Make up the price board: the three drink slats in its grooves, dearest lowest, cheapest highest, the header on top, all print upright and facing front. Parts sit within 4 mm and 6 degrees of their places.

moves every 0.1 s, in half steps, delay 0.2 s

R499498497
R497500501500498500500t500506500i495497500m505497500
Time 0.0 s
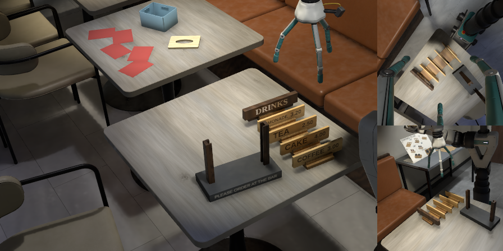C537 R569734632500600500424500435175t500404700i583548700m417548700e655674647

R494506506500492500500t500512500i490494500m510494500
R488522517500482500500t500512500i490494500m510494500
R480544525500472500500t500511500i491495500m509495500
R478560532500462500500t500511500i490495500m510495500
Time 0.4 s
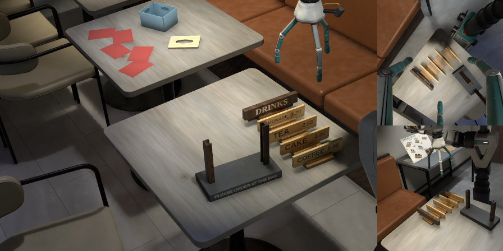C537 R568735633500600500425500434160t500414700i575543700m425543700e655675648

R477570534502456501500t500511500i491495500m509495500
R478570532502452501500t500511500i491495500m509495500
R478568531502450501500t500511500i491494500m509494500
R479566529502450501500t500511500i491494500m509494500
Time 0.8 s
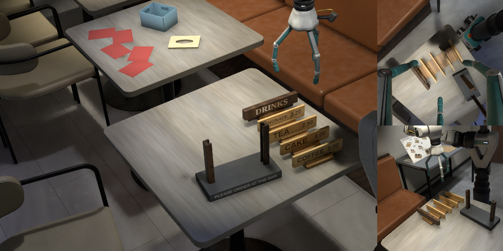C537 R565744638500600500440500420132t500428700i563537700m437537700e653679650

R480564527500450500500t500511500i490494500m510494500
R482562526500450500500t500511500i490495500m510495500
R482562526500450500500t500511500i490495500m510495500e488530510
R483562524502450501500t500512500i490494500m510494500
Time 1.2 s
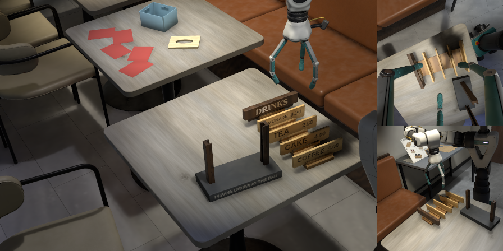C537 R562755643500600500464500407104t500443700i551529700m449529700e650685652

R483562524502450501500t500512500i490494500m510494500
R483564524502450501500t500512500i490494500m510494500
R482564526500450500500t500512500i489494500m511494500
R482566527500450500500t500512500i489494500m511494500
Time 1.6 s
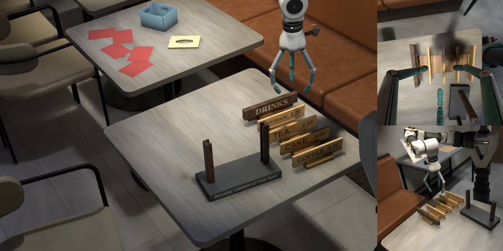C537 R559765647501600500491500400073t500459700i538522700m462522700e648690654

R480568527501450503500t500506500i490494500m510494500
R479574529501450503500t500505500i495497500m505497500
R480576527502452501500t500503499i498498499m502498499
R482570526502460501500t500508498i493496498m507496498
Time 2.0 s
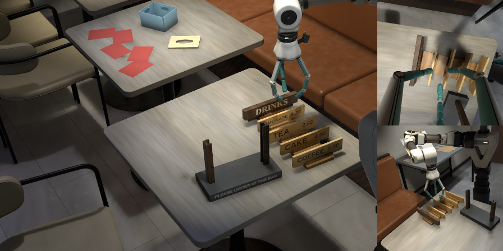C537 R556776652500600500518500402045t500471700i525515700m475515700e645695656

R487558519502470501500t500501500i499499500m501499500
R492538512502482501500t500498501
R496520505500490500500
hold
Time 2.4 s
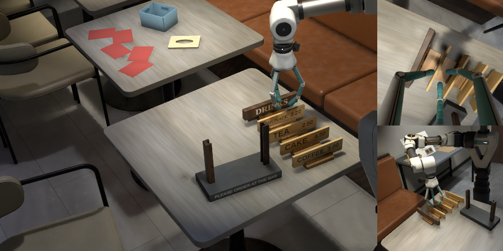C537 R553787656500600500538500408036t500476699i521512699m479512699e642701657

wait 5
R499496496
R500496494
hold
R499496496
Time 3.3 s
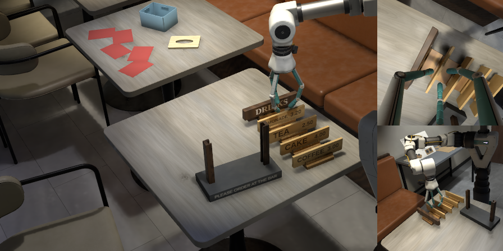C537 R553789657500600500541500409040t500474700i523513700m477513700e641703657

hold
hold
R499508497t500504500i497499500m503499500
R501520498t500506500i495498500m505498500e502504501
R501540498
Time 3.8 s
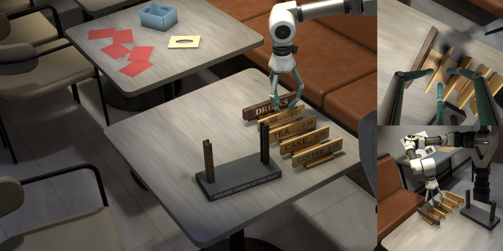C537 R553788657500600500541500409040t500474700i523513700m477513700e641703657

R501554498t500506500i496497500m504497500
R499556497t500506500i496497500m504497500
R501546498t500506500i496497500m504497500
R499528497t500506500i496498500m504498500
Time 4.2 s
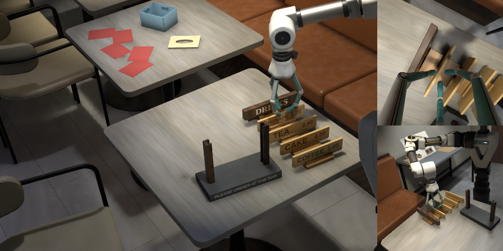C537 R553795657500600500541500409026t500482700i517510700m483510700e640704657

Rt500506500i496498500m504498500
Rt500506500i496498500m504498500
Rt500500499i496497500m504497500
Rt500500499i500499500m505497500
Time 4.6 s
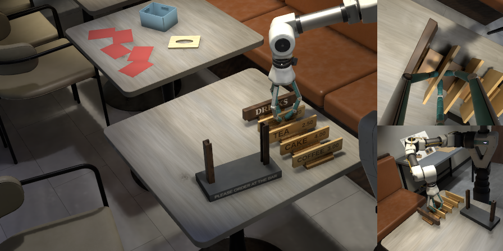C537 R553800657500600500541500409014t500489700i512507700m488507700e640707657

Rm505496499
Rt500501500m505496500
Ri501500500m505496500
Rm505496500
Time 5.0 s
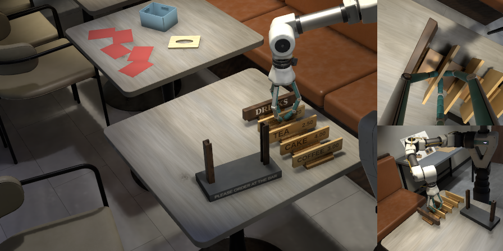C537 R553800657500600500541500409011t500487700i511507700m492506700e640707657

Rt500507498i492496497m507495496
Rt500517493i479488491m519488489
Rt500526488i469483484m530481481
Rt500528487i472482484m530479481
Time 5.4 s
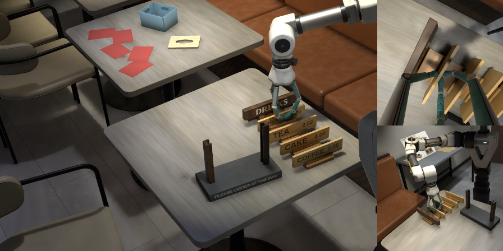C537 R553800657500600500541500409006t500488700i508505698m497505700e640707657

Rt500527489i471482484m529479482
R501494496t500526489i472482484
R501484496
R499466496
R495436490
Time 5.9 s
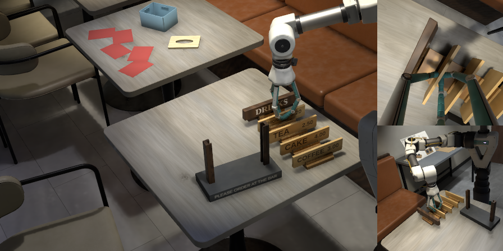C537 R553800657500600500541500409002t500490698i505505697m498505699e640707657

R488408479
R476390461501500503500
R463384442
R451390423499502502500e460446488
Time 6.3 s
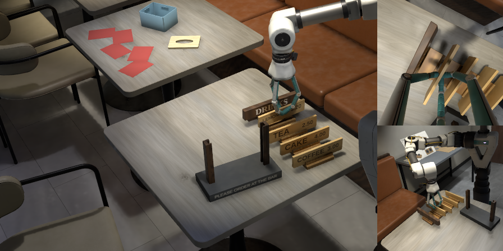C537 R552792656500600500541500409002t500490698i505505697m498505699e640704657

R443398411
R438410401497502501500
R433420395499502504500m528478482
R430428392499504504500
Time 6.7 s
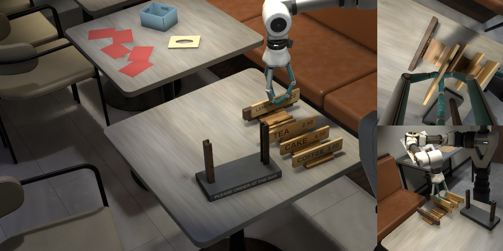C537 R546775646499600500540501409002t500490698i505505697m498505699e635695655

R430434388499504504500
R429440385
R427444384497502503500e417462464
R425448384499502504500e414466461
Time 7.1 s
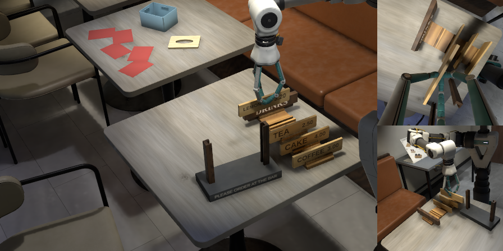C537 R535764630497600500539501408002t500490698i505505697m498505699e623689652

R425454382499504504500e414468456
R427460384e412476454
R431468390499502504500m527477482e417482453
R444480412e433490461
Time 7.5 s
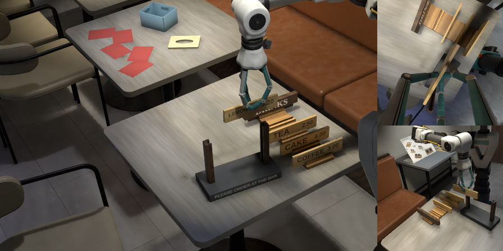C537 R523755612496600499538501407002t500490698i505505697m498505699e609682646

R460490435e453492470
R477496462
hold
R496496492
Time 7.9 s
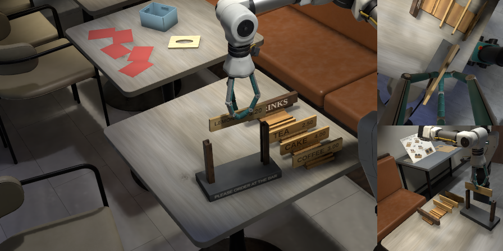C537 R514752597495600499537501407002t500490698i505505697m498505699e597679638

hold
hold
hold
R499508497496504501500
R498518499494506500500
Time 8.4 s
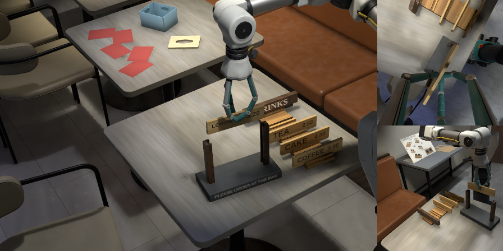C537 R512752595494600498537500407002t500490698i505505697m498505699e595679637

R500522500494506500500
R500520500496504499500
R501518498m527476482
R499516496
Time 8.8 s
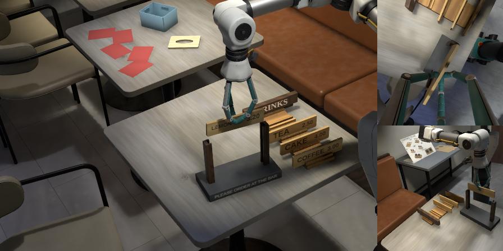C537 R512754595494600495534498406002t500490698i505505697m498505699e596681638

R499514497
R501510498
R503508499
R503508499
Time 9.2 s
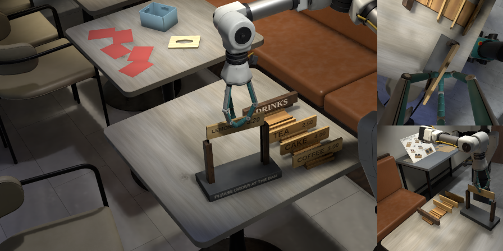C537 R512757595495600495534497406002t500490698i505505697m498504699e595682639

R503510497501500498500
R499512496502500494500
R498514495503500492500
R496516494503500492500
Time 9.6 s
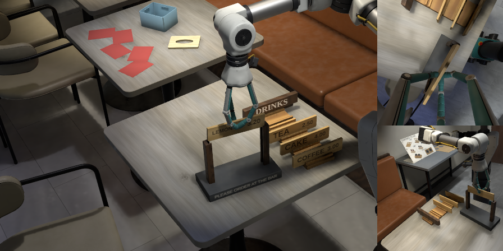C537 R512759595495600495534497406002t500490698i505505697m498504699e595683639

R495524496503500492500
R496536494
R497552497
R499568497m526475482
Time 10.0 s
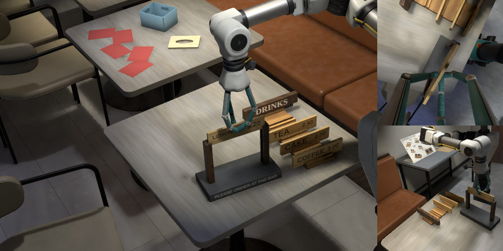C537 R512762595499600496534497406002t500490698i505505697m498504699e593684638

R499580497
R499588496
R499592496
R499594496
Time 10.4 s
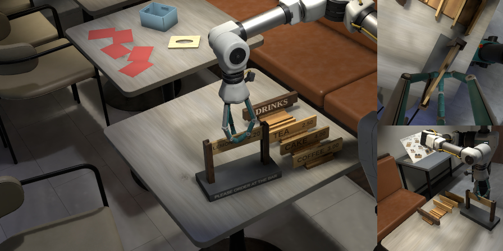C537 R512773595500600497534497406002t500490698i505504697m498504699e590689638

R499592496
R499586496
R501568496
R501548498
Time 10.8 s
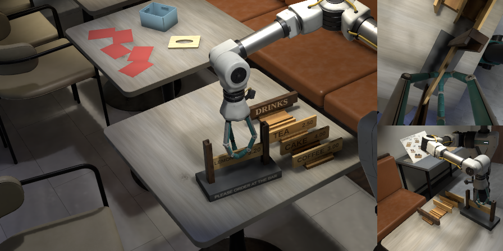C537 R512787595500600497534497406002t500490698i505504697m498504698e588696639

R501526498
hold
hold
hold
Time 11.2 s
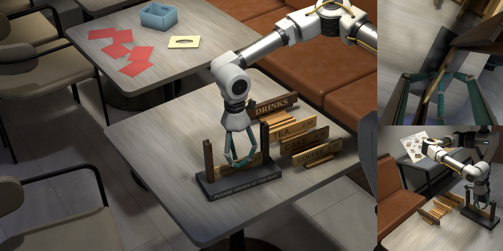C537 R512795595500600497534497406002t500489698i505504697m498504698e587701640

hold
Rt500514495i486491493m514487492
Rt500501500i500500501m500500501
Rt500499500i501500500m499500500
Rt500499500i501500500m499500500
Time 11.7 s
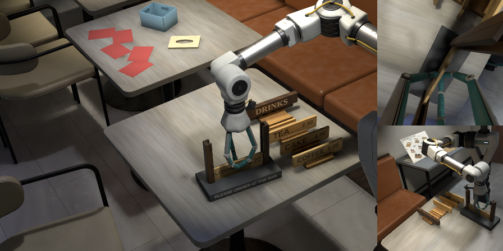C537 R512796595500600497534497406003t500489699i505504697m497504699e587702640

Rt500499499i501500499m498500499
Rt500498499i502501499m498501499
Rt500491500i508504501m487506500
Rt500485501i514507502m481509501
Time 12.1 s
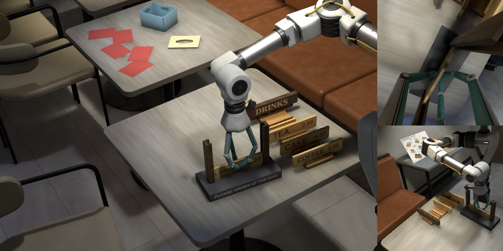C537 R512796595500600497534497406008t500486698i507506698m495506699e587702640

Rt500489501m485506501
R499494497t500497501i507504501
R499482497i503501500m499500500
R501464498
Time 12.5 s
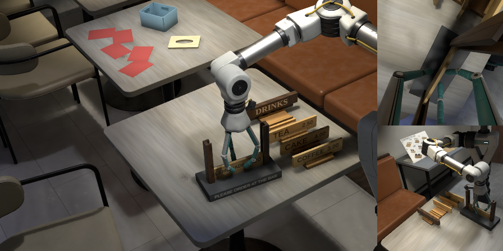C537 R512796595500600497534497406039t500472699i520512699m478514700e587702640

R501436496i501500500e506462496
R505408498e512448496
R511384500
R523372502
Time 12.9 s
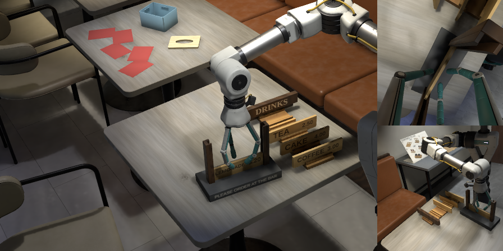C537 R512790595500600497534497406040t500474700i522513699m477514700e588699640

R540368506501498498500
R560378511
R586398516503496499500
R610428520
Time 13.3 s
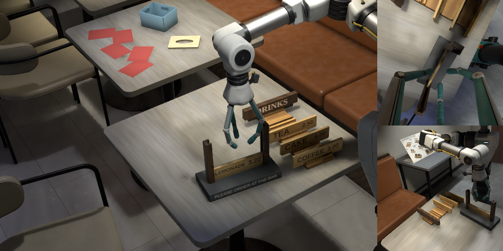C537 R516770596500600497534497406040t500474700i522513699m477514700e593689640

R625464524503496499500
R633496526501496498500
R633524526501494498500
R629544525
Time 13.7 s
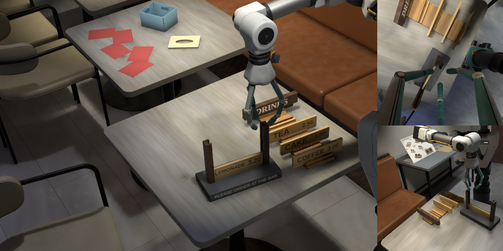C537 R533760600499600498536499407040t500474700i522513699m477514700e607682645

R623562523503496499500e613530534
R618574521503496499500
R612582519503496499500
R607590517501496498500
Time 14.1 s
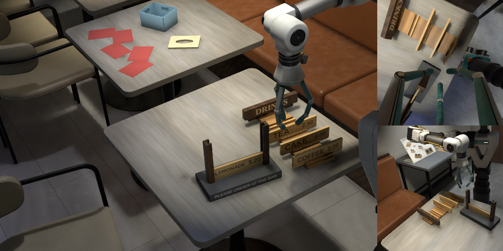C537 R553767604499600499538499408040t500474700i522513699m477514700e626685651

R594594517501496498500
R578592513
R553576506
R531556503
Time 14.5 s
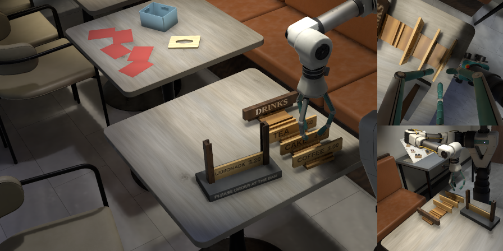C537 R569781608500600499540500408040t500474700i522513699m477514700e641693655

R515532499
R505514498
hold
hold
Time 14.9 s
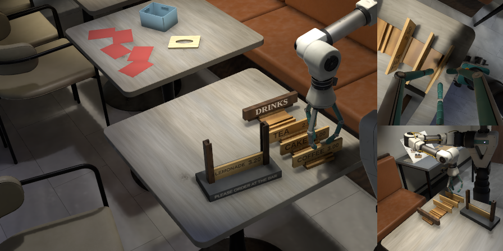C537 R575790609500600499541500409040t500474700i522513699m477514700e647699656

hold
R499506497t500505500i497498500m504498500
R499516497t500506500i496498500m504497500
R501534498502498501500t500506500i496498500m504497500e499510502
R501546498t500506500i496498500m504497500
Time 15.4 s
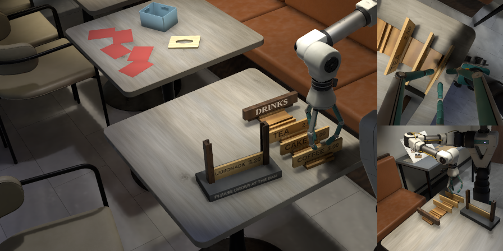C537 R575791609500600500541500409035t500477700i521512699m479512700e647699656

R501546498t500506500i496498500m505497500
R501538498t500506500i496498500m505498500
R501524498t500506500i496498500m505498500
Rt500506500i496498500m505497500
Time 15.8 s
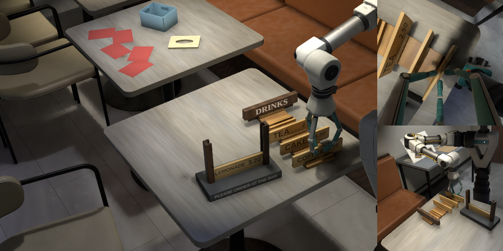C537 R575798609500600500541500409021t500485700i516509699m485509700e645701657

Rt500502500i496497500m504497500
Rt500500499i496497500m505497500
Ri496497500m505496499
Ri496497500m505496499
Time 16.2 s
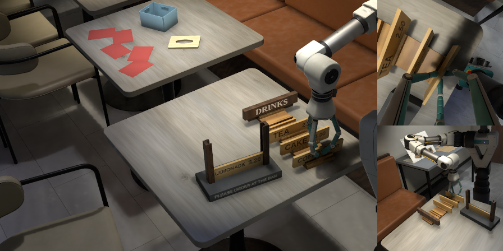C537 R575800609500600500541500409012t500488700i511507699m490507700e645703657

Rt500501500i496497500m505496500
Rt500501500i495497500m501499500
Ri495497500
Rt500506498i494496497m507495497
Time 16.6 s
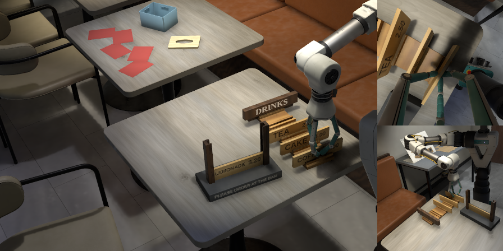C537 R575800609500600500541500409007t500486700i507505700m494504700e645703657

Rt500517494i483489491m521487490
Rt500526489i472482483m532481482
Rt500529487i468481480m533479480
Rt500527488m533480480
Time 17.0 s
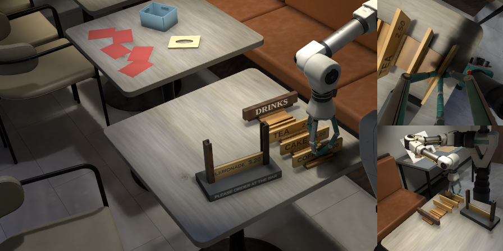C537 R575800609500600500541500409003t500488699i504504699m496503699e645703657

R499496497
R499484497i469480481
R499468497
R497436497
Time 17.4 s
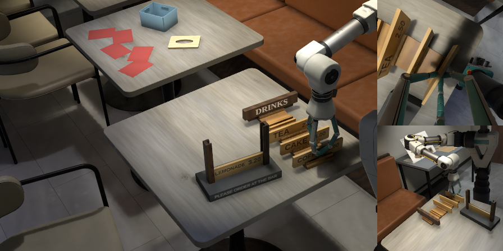C537 R575800609500600500541500409002t500489698i504504699m497504699e645703657

R493408495
R483384494e510450491
R469372491500502500500e496440488
R452372487499502502500e478438484
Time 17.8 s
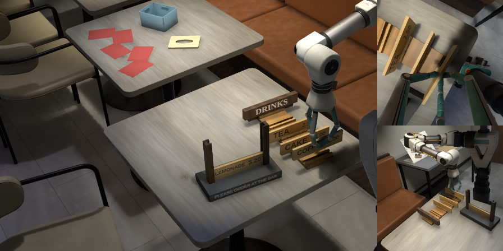C537 R574790609499600500541501409002t500489698i504504699m497504699e646699656

R437376481e459438483
R420388475497502501500e442442483
R405400474497502503500e428450481
R391414473499504504500e414460480
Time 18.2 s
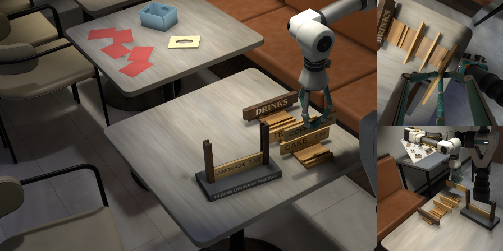C537 R567771607499600500540501409002t500489698i504504699m497504699e643689654

R383426471499504504500e405462474
R376438466499504504500e398470472
R372452467
R368464465499502504500
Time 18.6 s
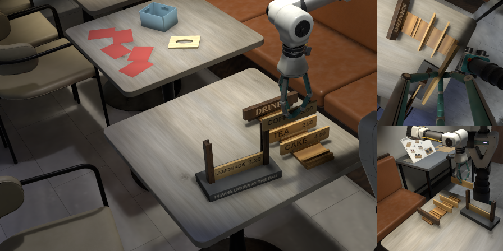C537 R550758603497600499539500408002t500489698i504504699m497504699e629681651

R365476467499502504500
R369486468500502506500
R377496469
R403502474501502504500
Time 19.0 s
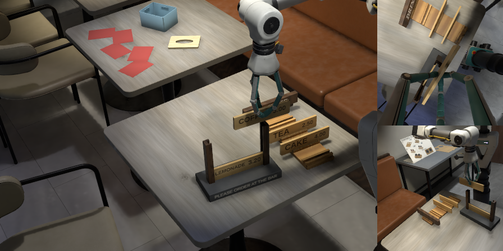C537 R529752599497600498538499407002t500489698i504504699m497504699e611678644

R433508480
R462506488
hold
hold
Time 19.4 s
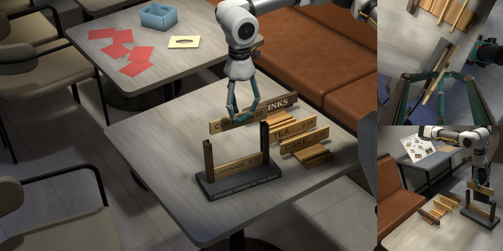C537 R514753595495600498537500407002t500489698i504504699m497504699e597679638

hold
hold
R498510499496502501500
R497520501491502501500
R497524503
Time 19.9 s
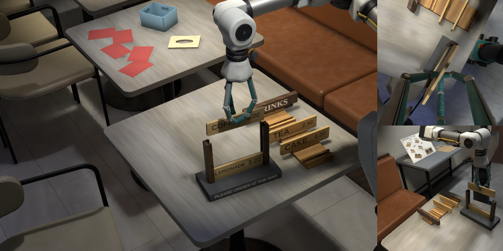C537 R512753595494600498537500407002t500489698i504504699m497504699e595679638

R499520502
R500514500
R501510496
R503510499
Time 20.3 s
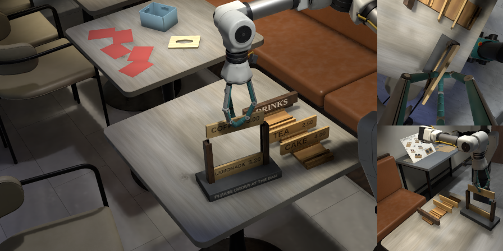C537 R512756595494600494536497407002t500489698i504504699m497504699e596683639

R503510499
R501510496501500498500
R499512496502500494500
R498514495503500492500
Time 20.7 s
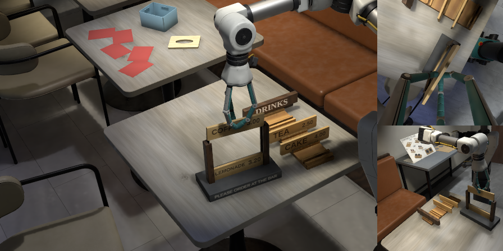C537 R512758595494600494536497407002t500489698i504504699m497504699e596684640

R496516494503500492500
R495524496503500492500
R495534496
R497548497
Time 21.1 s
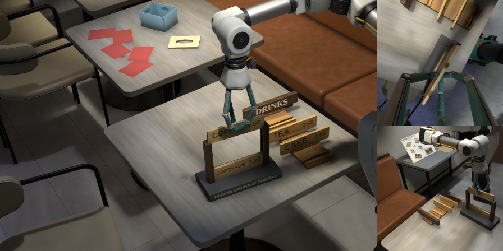C537 R512761595497600495536496407002t500489698i504504699m497504699e594684639

R499560497503500499500
R498570495e490532505
R498582495e486536503
R497576497e488536504
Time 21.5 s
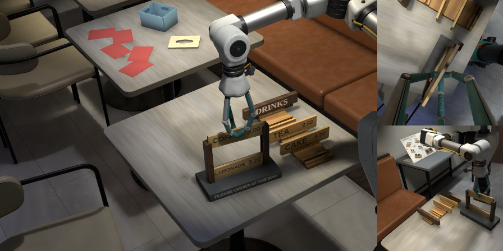C537 R512767595499600496536496407001t500489698i504504699m497504699e592687639

R499572496e490536505
R499556497
R499538496
R499526496
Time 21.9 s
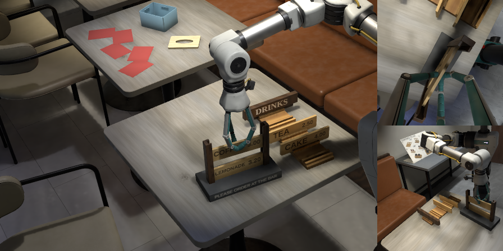C537 R512780595500600497536497407002t500489698i504504699m497504699e590692639

hold
R499502497
hold
hold
